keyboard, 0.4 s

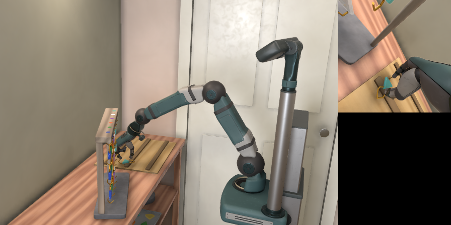R -190 745 1666, 13 97 21, -99 12 3, 21, tips 15 21 124, 15 72 125, 6 43 74. Base. Camera 798, 1 30 96, 100 -3 0

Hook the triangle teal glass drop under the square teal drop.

> d4 f19 w2 x1
